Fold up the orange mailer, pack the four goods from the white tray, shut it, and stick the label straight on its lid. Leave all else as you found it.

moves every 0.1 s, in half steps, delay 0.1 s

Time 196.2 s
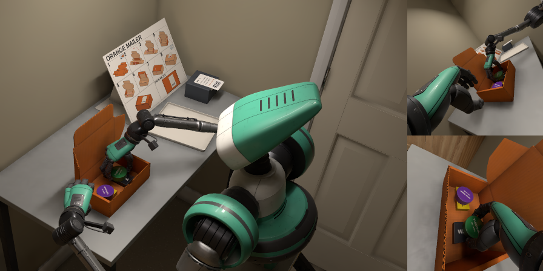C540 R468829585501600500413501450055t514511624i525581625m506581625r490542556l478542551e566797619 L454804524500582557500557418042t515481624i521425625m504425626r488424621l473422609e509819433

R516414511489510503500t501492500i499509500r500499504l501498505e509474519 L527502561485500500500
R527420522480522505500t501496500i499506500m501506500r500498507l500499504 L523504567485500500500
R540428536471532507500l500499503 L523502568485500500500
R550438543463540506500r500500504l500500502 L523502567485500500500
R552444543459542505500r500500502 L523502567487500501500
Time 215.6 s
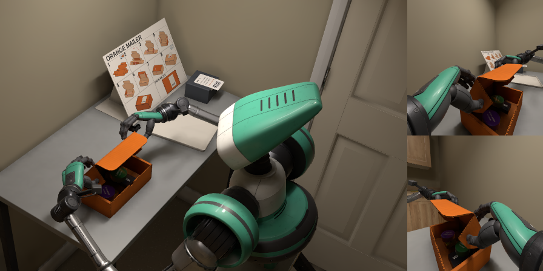C540 R478804597461563433416446498042t515519624i523577625m506575625r490540566l478539559e596809620 L451804553537563568542554427042t515481625i521424625m504425626r488424621l473422609e499821451

R500502500i500495500m500497500l501500497
Rt500503500i500496500r500500497 Lt501500499
R503502497502500501500t500501500i500497500m500500501r500500497l500500498 L502502499502500501500
R510510492506500510500t500499500m500501500r500501498l500501498e518504497 L509508496506500510500
R520518487510502517500i500498500l500501499e532516488 L517516490509500519500t501500500
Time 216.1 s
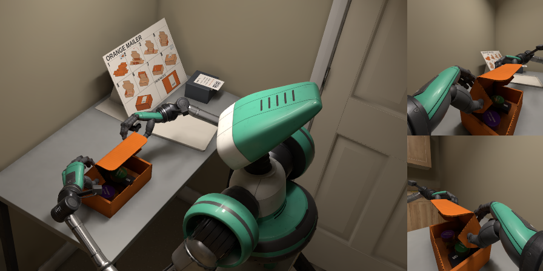C540 R478805597460563433417445498038t515522624i524577625m506572625r490540562l479540556e597810620 L451805553537563569541556428042t515482624i521424625m504425626r488424621l473422609e501822451

R525520484513502522500t500499500r500501501l500500501e536524481 L520518487513502522500
R525520486514502525500t501499500 L520518489514502523500
R520522489514502525500r500500502l500499502 L515520490514500523500t501499501
R515524492513500522500m500501500 L513522489513500522500
R514522494513500522500r500500502l501500502 L511522491513500522500
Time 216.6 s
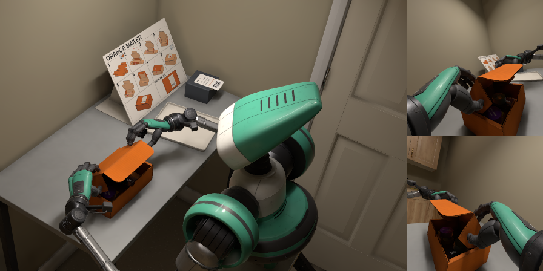C540 R484810594446561442430429491040t514521624i524578626m506573625r490541563l478539557e606817613 L455810550524561576527571435042t515482624i521424625m504425626r488424621l473422609e511828449

R514522495513500522500 L510522492513500522500
R509514498508500515500r500500501 L505514495
Ri499498500 L502504499503500503500
Li500501500
hold
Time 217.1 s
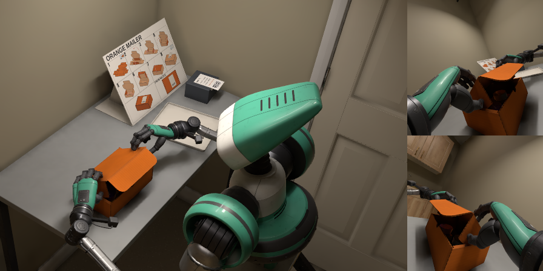C540 R486814594439558446439422486040t515521624i524578626m507574625r490541564l479540558e608821608 L457813549517557580518578440042t516481625i521424625m504425626r488424621l473422609e515830450

R502500501t500499500r500500501 Lt500499500
R512494516501502498500t500497501i500499500m500502501
R523482531505504497500t500494501i500502500m500505501l500500501 Lt499500500
R532458534525508492500t500493500i500504499m500507500r500499501
R533440524544514485500i500504500
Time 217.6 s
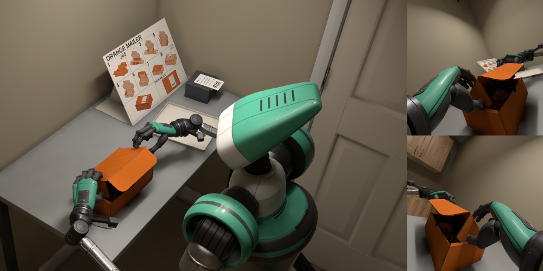C540 R489811598439561450437424484046t515517625i523578626m507577626r490541565l479540559e613816613 L457813549517557580518578440042t515481625i521424625m504425626r488424621l473422609e515830450

R520438495541520478500
R505446468532524476500
R495456451522526473500
R484464438514530473500 Lt501500499i501502500
R474466430508534471500
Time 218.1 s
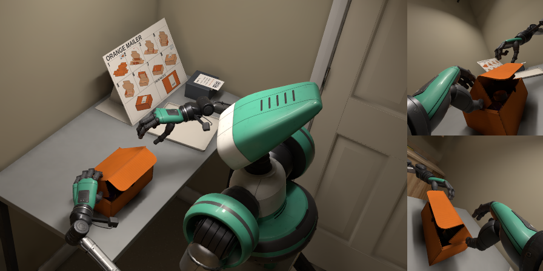C540 R492798594450585484418447478054t514513624i523581626m507581625r490540566l479540559e610795628 L457813549517557580518578440042t514481625i521424625m504425626r488424621l473422609e515830450

R468470421506540472500
R465476407506544472500 Lt501500500i500503500
R463486401503544476500
R464498399500542479500
R464504399499542481500
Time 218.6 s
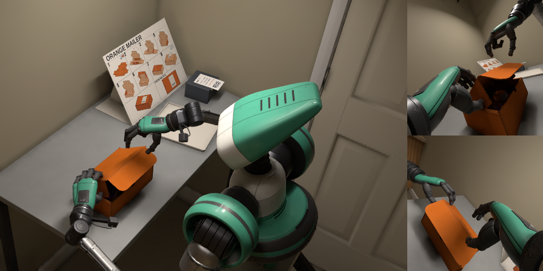C540 R483792571470595502405470511054t514513624i523581626m507581625r490540566l479540559e566799617 L457813549517557580518578440042t515482624i521424626m504425626r488424621l473422609e515830450

R466506404498540483500 Li500503500
R480504436499524489500 Lt501499501i499504500
R494500476
R501500498
R501500502500500500500
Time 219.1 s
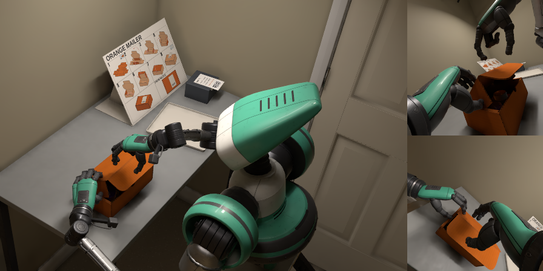C540 R478793554480598507408479533054t514513624i523581626m507581625r490540566l479540559e548796604 L457813549517557580518578440042t515482625i521424626m504425626r488424621l473422609e515830450

hold
R498502499
R493516504 Li500504499
R484532512
R480540513
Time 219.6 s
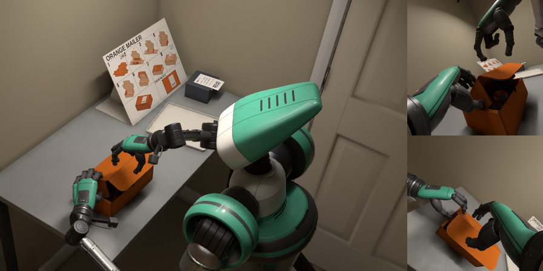C540 R477796555481598507408479533054t514513624i523581626m507581625r490540566l479540559e549798605 L457813549517557580518578440042t515482625i521425626m504425626r488424621l473422609e515830450

R482540512499500502500 Lt501499499i501503499
R490538506502500507500
R499534502504500509500 L499500498
R502522499502500507500 L492494485499502502500
Rt501499500 L481488472497502503500t500499500
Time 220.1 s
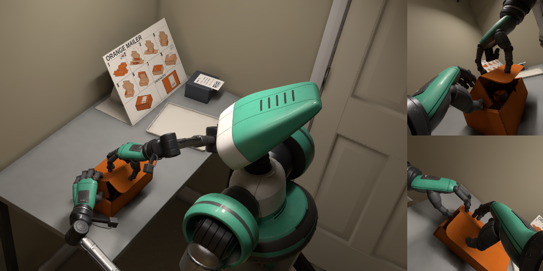C540 R474806557476597509409475533054t514513624i523581626m507581625r490540566l479540559e554802606 L456813548517558580518578440041t515481624i522427625m504425626r488424621l473422609e515830449

L463486477481502507500i499500501
L446488491464500517500i499498501
Rt501500501 L441488502454500523500
L442490509450500524500i500498500
L440500523456498523500
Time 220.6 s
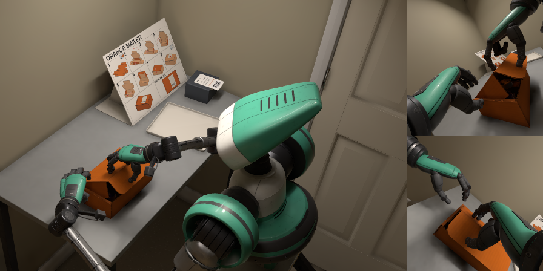C540 R474806557476597509409474533055t515512624i523581626m507581625r490540566l479540559e554802606 L443811544509579561507560420041t515481624i521426626m504425626r488424621l473422609e496817448

L444516538466498520500
L453534558480498511500
L464546569
L481556561
L494558544
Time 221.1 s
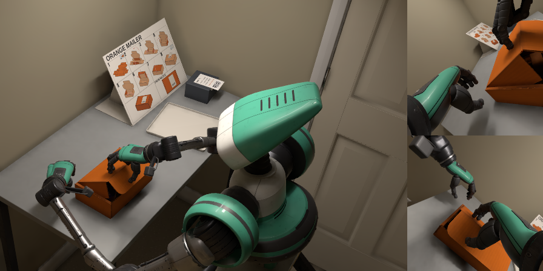C540 R474806557476597509409474533054t515512625i523581626m507581625r490540566l479540559e554802606 L430819556499591542503542409041t515481624i521425625m504425626r488424621l473422609e487811462

Rt500500499 L506548522
R500502500499500502500 L517536505
R497516503503500511500 L522520494
R494530507506500522500 L522506487
R487532511510500525500t500501500e532512519 L515500492
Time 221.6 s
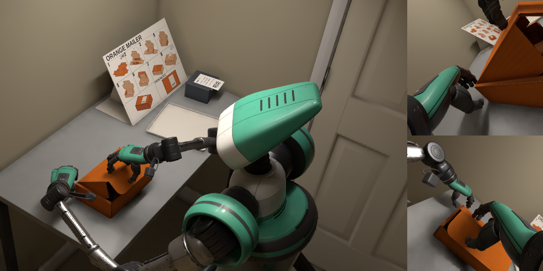C540 R473808557470595510411469532055t515511624i523581626m507581625r490540566l479540559e558805608 L433829559498591542502542409041t515481624i521425625m504425626r488424621l473422609e491815461

R479526515508500523500 L507500498
R482516512506500516500
Rt500502500 L500502500501500498500
hold
Rt500503501
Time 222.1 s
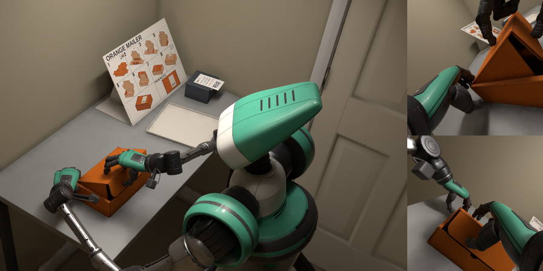C540 R470813560458589515416455530056t515511624i523581626m507581625r490540566l479540559e561805610 L434829558499590543503543410041t515481624i521424625m504425626r488424621l473422609e492816460

R498502501 Li501501500
R491502502t500503501
R486504505499500502500t500503500
R491512502501498504500t501504500 Li500502500
R503518497502498507500
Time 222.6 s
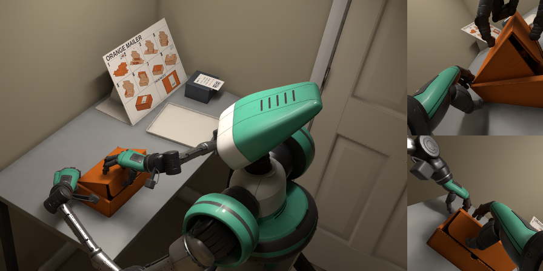C540 R468813560457589515416454530056t514511625i523581626m507581625r490540566l479540559e561806610 L434829558499590543503543410041t515481624i521424625m504425626r488424621l473422609e492816460

R507520496504500509500t501505500
R508520494504500509500t501505500
R505516495500500506500r500501500
Rt502504500
L500500500
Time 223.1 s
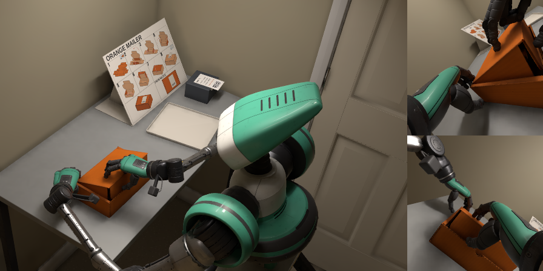C540 R470817559451586516419449528053t513514624i524582626m507581625r490540566l479540559e564808610 L434829558499590543503543410041t515481624i521425626m504425626r488424621l473422609e492816460

Rt503502500l500499500
R498506501501500498500
R498506499495500486500t504501500i500498499r499499501 Li501502500
R498506499490502475500
R501506498488500468500e474486491 Lt500501500i501502499
R502506499489500466500t501500500
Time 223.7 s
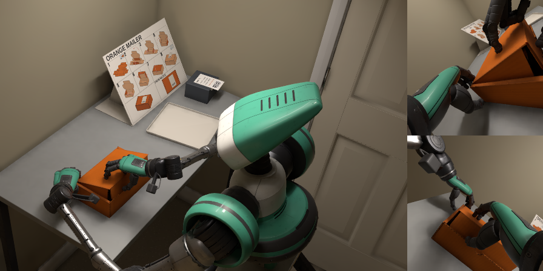C540 R470818559463592513413461531053t517514624i524581625m507582625r490540566l479539559e561807609 L434829558499590543503543410041t515481624i521425626m504425626r488424621l473422609e492816460

R502508499489500466500t498498500r501500500
R501512496489500466500m499498501
R501518496491500473500 Li500501500
R502520499495500482500i500500501
R502516499497498489500m500496500
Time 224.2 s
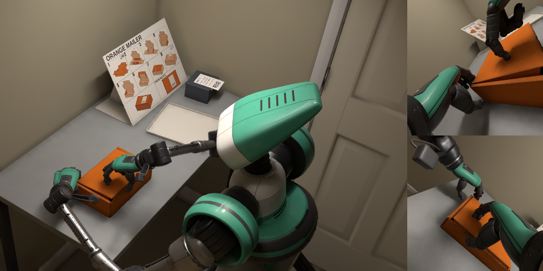C540 R472821558490599503406490533054t515513624i524581625m506583626r490540566l479539559e555805605 L434829558499590543503543410041t515482624i521426625m504425626r488424621l473422609e492816460

Li500500501
hold
Rm501496500
Rm501495500
hold
R502502501t500502500i500498500 L500498500t500498501i500502500m500503500r500502500l500502500
R502472501t500508500i500492500m500492500 L490480499t500493501m500508500r500507500l500508500
R500436506499500502500t500512500i500488500m500487500 L477460500t500488501m500513500r500512500l500512500
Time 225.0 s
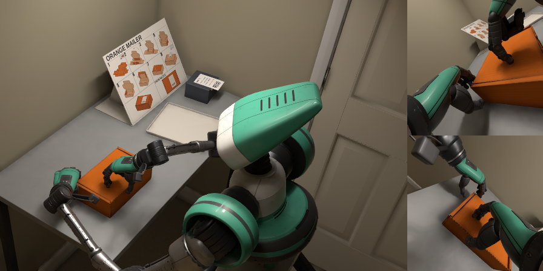C540 R472822558494600502406493532052t515513624i524580626m507580626r490540566l479539559e555805605 L434829558499591543503543410040t515481624i521426626m504426626r488426621l473423609e491815460

R499426535504500509500t500511500i500489500m500489500e497470524 L469450498498500499500t500487500m500513500r500512500l500512500
R498442568506500516500t500504500m500494500e525476544 L467450493496500501500t500488500m500508500r500512500l500511500
R497458593507498521500t500503500m500497500e550486553 L459452476491498502500t500492498i499509499m500502499r500504500l500504500
R495468600506498522500t500502499i500498499m500498499e564492553 L449454459485498500500t500498500i500503500m500502500
R495472600506498524500t500507499i500496499m500495499r500501498l500501499e571494551 L443456449482498499500t500498500i500507500m500503500r500502500l500502500
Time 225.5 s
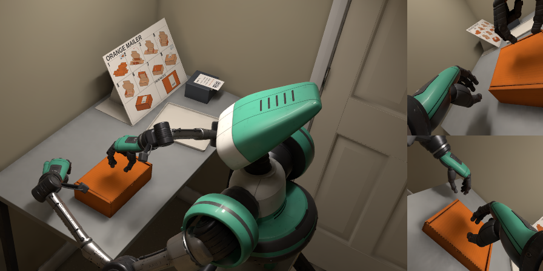C540 R471806574481598507407480531029t515524625i524567626m507568626r490540566l479539559e563799616 L424816554498592538504538408014t515464624i521431625m504440625r488441622l472438609e483805463

R497476595508498523500t500501500i500500499m500499500r499500500l500501500 L443456445482496499500i500509500
R499484562506500516500i500501500m500501500l500500501 L443458445482496499500t500492498i500505499m500502499
R500494523r500500501 L442456447480498499500t502479492i499510496m500506497
L442458447480498499500t500501500i500504500m500501500
L445460450481496501500t500499500i500502500m500501500
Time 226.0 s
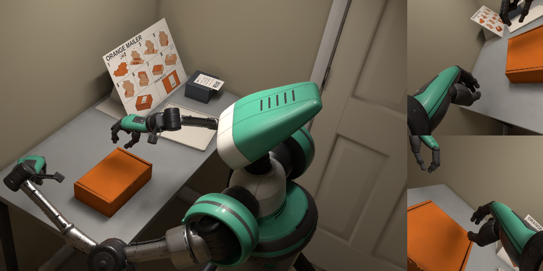C540 R470802590467594510411466529026t515526624i524567625m507567625r490540566l478539560e573799622 L408804538499598521507521402000t516453621i521441624m504445624r488443622l472440609e474788466

L467474470t500499500i500502500
L488488490496500501500t499506502i500501501m500498501
hold
hold
L502500501t500503500
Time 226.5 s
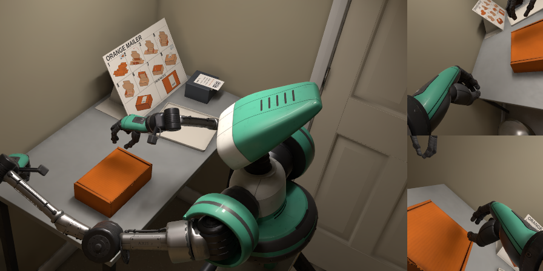C540 R470802590467594510411466529026t515526624i524567625m507567625r490540566l478539560e573799622 L402800532499599514508514401004t515462624i521443626m504443625r488443622l472440609e473781468

B499493500
B498479500
B496466501
B495458500
B495456500
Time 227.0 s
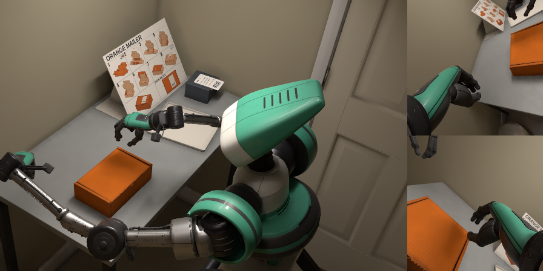C540 R476802598468594511411466529026t515526624i524567625m507567625r490540566l478539560e580799632 L408800540499599514509514401005t515463624i521443626m504443626r488443622l472440609e481782479

B496461501
B497472501
B499486500
hold
hold
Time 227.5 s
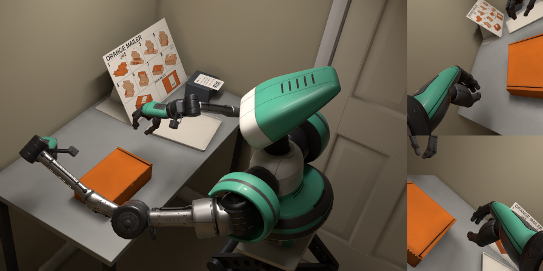C540 R485802611467594510411466529026t515526624i524567625m507567625r490540566l478539560e588799642 L417799553498599514509514401005t515463624i521443626m504443626r488443622l472440609e488782489

hold
hold
hold
Re496522484
R499498498e493548467
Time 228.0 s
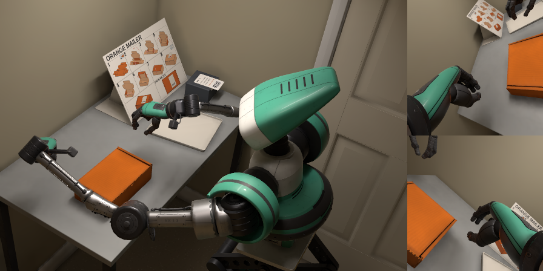C540 R485802611467594510411466529026t515526624i524567625m507567625r490540566l478539560e587800641 L417800553499599514509514401005t515463624i521443626m504443626r488443622l472440609e488782489

Re490558454
Re488558447
R500498500e487556440
Re487550440
R500500500
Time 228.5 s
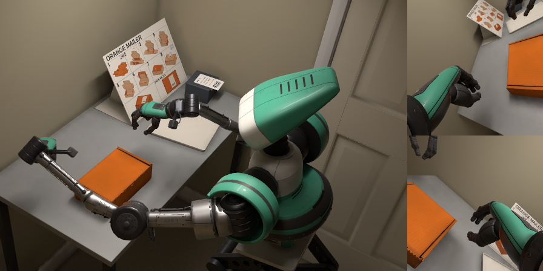C540 R485802611468594510411466529026t515526624i524567625m507567625r490540566l478539560e584815626 L417800553499599514509514401005t515463624i521443626m504443626r488443622l472440609e488782489

hold
hold
R529498539501502504500
R556498576503506505500
R567500589503506505500
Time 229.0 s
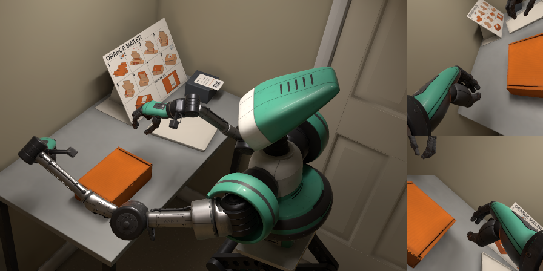C540 R489802616466593511411465530026t515526624i524567625m507567625r490540566l478539560e591817629 L417800552499599514509514401005t515463624i521443626m504443626r488443622l472440609e488782489

R564500590503506505500
R565500588500506506500
R563500588501506504500
R563500588503506505500e582496510
R565500588503508505500e582494502
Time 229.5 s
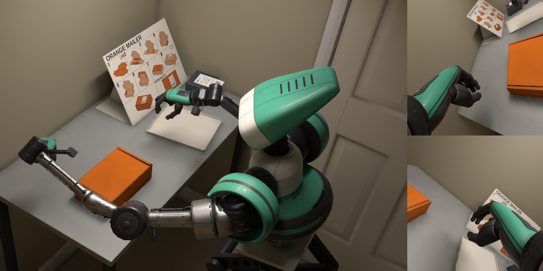C540 R506802641462591515415459534026t515526624i524567625m507567625r490540566l478539560e616817635 L417800553499599514509514401005t515463624i521443626m504443626r488443622l472440609e488782489

R565500588503508505500e579492499
R564498590503506505500e572490495
R562500590503506505500
R562500590503508505500
R565502588503508505500
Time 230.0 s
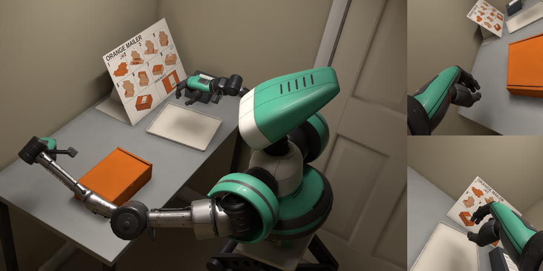C540 R524801666458589520420454538026t515526624i524567625m507567625r490540566l478539560e634815633 L417800553499599514509514401005t515463624i521443626m504443626r488443622l472440609e488782489

R565500588503506505500
R563500588503506505500
R562500590503508505500
R562500590503508505500
R565500588503506505500
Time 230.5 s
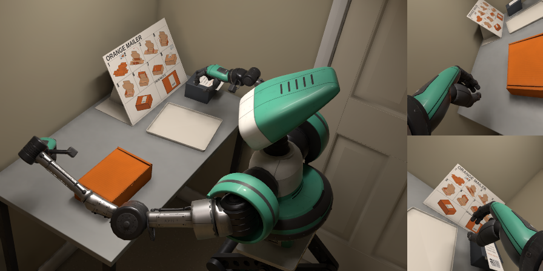C540 R541801690455586524425449542026t515526624i524567625m507567625r490540566l478539560e643814630 L417800553499599514509514401005t515463624i521443626m504443626r488443622l472440609e488782489

R563500588503506505500
R559500587503506505500
R546498575
R533500559502502501500
R527500553
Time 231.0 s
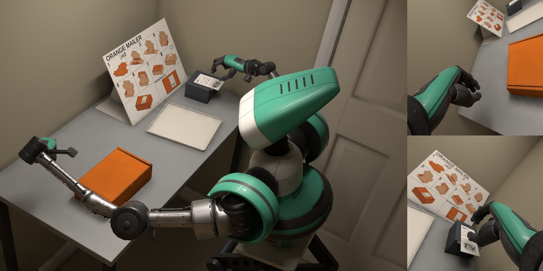C540 R556801713453584528428446543026t515526624i524567625m507567625r490540566l478539560e643811632 L417800553499599514509514401005t515463624i521443626m504443626r488443622l472440609e488782489

R522498550500502500500
R512498530
hold
hold
hold
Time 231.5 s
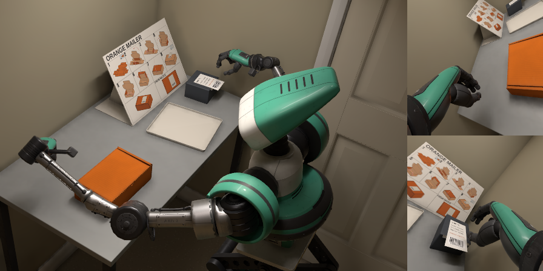C540 R560801721453584528429445544026t515526624i524567625m507567625r490540566l478539560e642809635 L417800553499599514509514401005t515463624i521443626m504443626r488443622l472440609e488782489

hold
hold
R519520491510498515500
R538540482519496530500
R543552481521498537500
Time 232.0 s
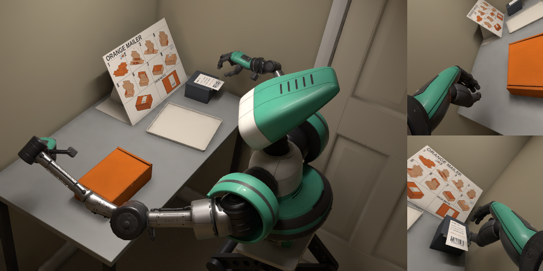C540 R564805719444576533435435539026t515526624i524567625m507567625r490540566l478539560e642817627 L417800553499599514509514401005t515463624i521443626m504443626r488443622l472440609e488782489

R535552485523498537500
R521556491525500538500
R509558498522500539500
R497552503518500534500
R488542507515500527500
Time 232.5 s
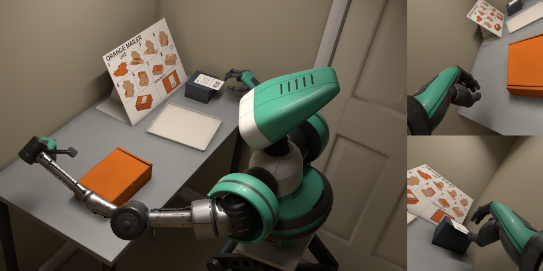C540 R568819717423545545461411523026t515526624i524567625m507567625r490540566l478539560e626831612 L417800553499599514509514401005t515463624i521443626m504443626r488443622l472440609e488782489

R480526511510500515500
R475514514
R473508515
R475506514
R485502508
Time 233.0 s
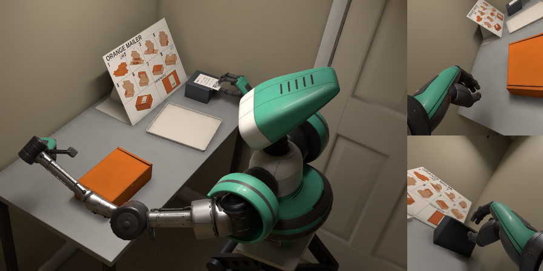C540 R561823721420537547468407518026t515526624i524567625m507567625r490540566l478539560e617831615 L417800553499599514509514401005t515463624i521443626m504443626r488443622l472440609e488782489

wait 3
R500500500
Rt500503500i500499500m500498500
Rt500505500i500496500m500496500
Rt500505500
Rt500505500i500496500m500496500
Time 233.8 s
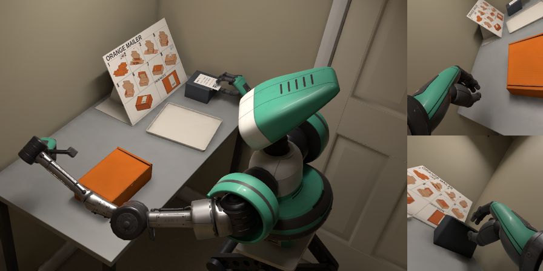C540 R561823722420538547467407519020t515529624i524565625m507565625r490540566l478539560e617831615 L417800553499599514509514401005t515463624i521443626m504443626r488443622l472440609e488782489

Rt499504500i500496500m500496500
Rt499504500i500496500m500496500
Rt500504500i500496500m500496500
Rt500505500i500496500m500496500
Rt500505500i500496500m500496500
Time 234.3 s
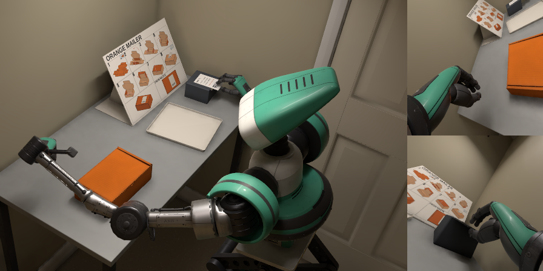C540 R561823722420538547467407519008t515536624i524559625m507559625r490540566l478539560e617831615 L417800553499599514509514401005t515463624i521443626m504443626r488443622l472440609e488782489

Rt500505500i500496500m500495500
Rt500505500i500496500m500495500
Rt500504500i500495500m500495500
Rt500502499i500499500m500499500
Rt501509497i499498499m499497498r500500499l501500499
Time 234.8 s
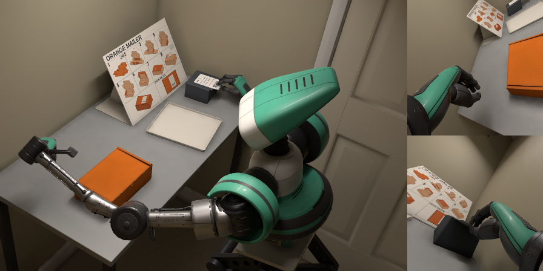C540 R561823721420538547467407519000t515540625i524553626m507554626r490540566l478539560e617831615 L417800553499599514509514401005t515463624i521443626m504443626r488443622l472440609e488782489

Rt502516493i498495497m499495496r500500497l501500497
Rt502518493i498493497m499492496
Rm499492496r500500497l501500497
Ri499492497m499491496r500500497l501500497
hold
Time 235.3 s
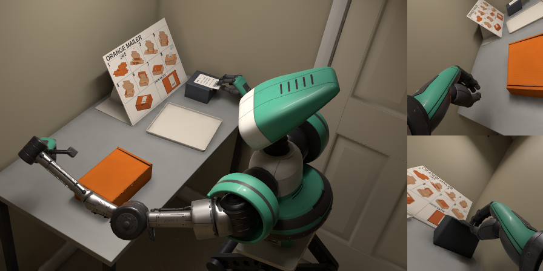C540 R561823721420537547467407518000t515543624i523554625m506554625r490540563l479539557e616831615 L417800553499599514509514401005t515463624i521443626m504443626r488443622l472440609e488782489

Rr500500497l500500498
Rr500500497l500500498
hold
Rr500501497l500501498
hold
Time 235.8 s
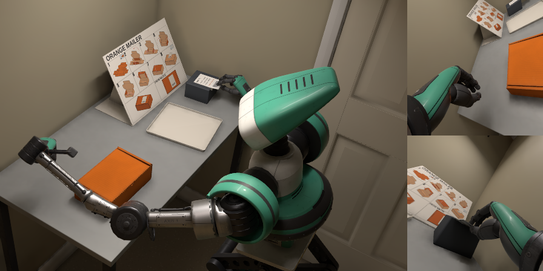C540 R561823722420537547467407518000t515543624i524554625m506554625r491540559l479539553e616831615 L417800553499599514509514401005t515463624i521443626m504443626r488443622l472440609e488782489

hold
Rr499501499l500501499
R502498501
R499490502
R498480501t501515494r500501499l500501499
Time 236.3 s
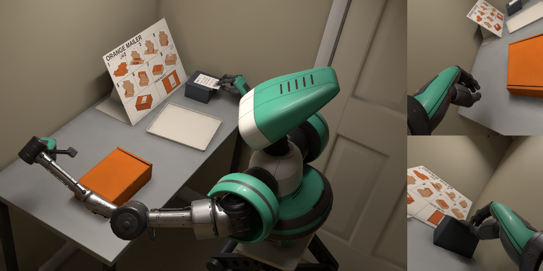C540 R561822722420538547467407519000t515543624i524553625m506554625r490542557l479541551e617831615 L417800553499599514509514401005t515463624i521443626m504443626r488443622l472440609e488782489

R495474503
R493472502
R493470504
R490466506
R486464506
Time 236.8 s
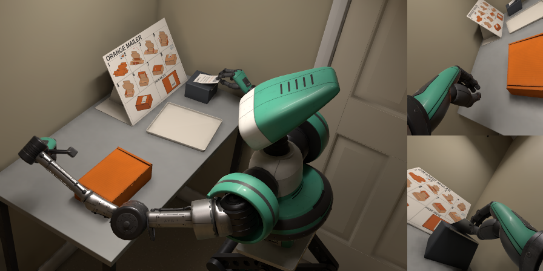C540 R558815723420538547467407519000t515543624i524553625m506553625r490542556l478542551e617830617 L417800553499599514509514401005t515463624i521443626m504443626r488443622l472440609e488782489

R485462508
R483460510
R480458511
R483452510
R485448508
